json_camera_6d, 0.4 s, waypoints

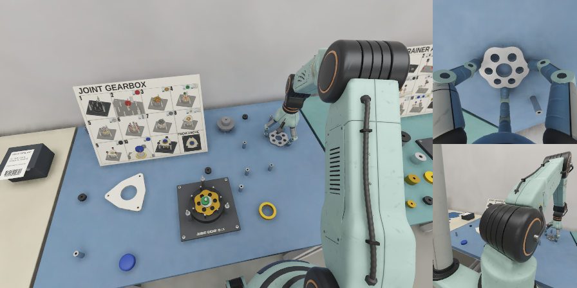R 271 -40 887, -1 61 80, -49 -70 52, 73, tips 0 -53 147, 45 26 146, -24 14 146. Base. Camera 700, 0 -60 -80
{"arm": {"position": [0.271, -0.040, 0.887], "rotation": [-0.871, 0.387, -0.304, -0.492, -0.696, 0.523], "gripper": 0.073, "thumb": [0.000, -0.053, 0.147], "index": [0.045, 0.026, 0.146], "middle": [-0.024, 0.014, 0.146]}, "base": [0.000, 0.000, 0.000]}

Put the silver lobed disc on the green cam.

{"arm": {"position": [0.268, -0.041, 0.881], "rotation": [-0.871, 0.385, -0.304, -0.491, -0.695, 0.525], "gripper": 0.058, "thumb": [0.000, -0.043, 0.146], "index": [0.030, 0.017, 0.145], "middle": [-0.012, 0.008, 0.141]}, "base": [0.000, 0.000, 0.000]}
